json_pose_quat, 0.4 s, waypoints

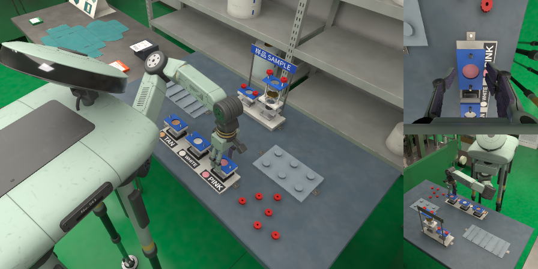R 446 -228 88, 0 0 -100, -98 21 0, 64. Base. Camera -110 -538 899, 55 40 -73, 59 -81 0
{"arm": {"position": [0.446, -0.228, 0.088], "rotation": [0.000, -0.630, 0.777, 0.000], "gripper": 0.064}, "base": [0.000, 0.000, 0.000]}

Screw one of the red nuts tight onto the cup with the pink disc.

{"arm": {"position": [0.446, -0.231, 0.096], "rotation": [0.001, -0.638, 0.770, 0.000], "gripper": 0.063}}
